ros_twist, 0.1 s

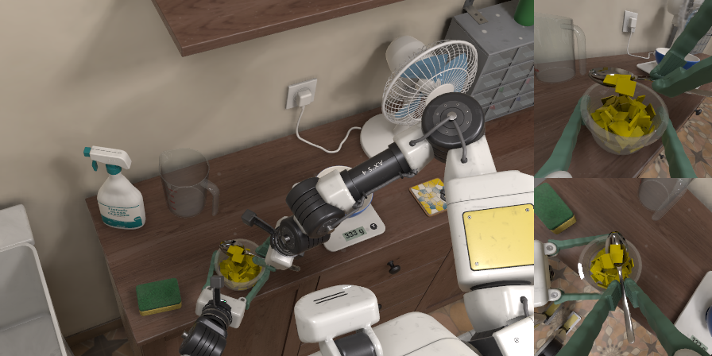R 560 -114 106, 38 12 -92, 73 -65 22, 6. L 587 -75 42, 70 -64 -31, -68 -73 -2, 107. Camera -59 254 1349, 52 -30 -80, -42 -91 7

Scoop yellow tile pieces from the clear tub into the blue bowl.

right_twist: {linear: {x: 0.002, y: -0.001, z: -0.052}, angular: {x: 0.05, y: 0.08, z: 0.04}}
right_gripper: {position: 0.000}
left_twist: {linear: {x: -0.002, y: -0.003, z: -0.055}, angular: {x: -0.04, y: 0.01, z: 0.04}}
left_gripper: {position: 0.103}
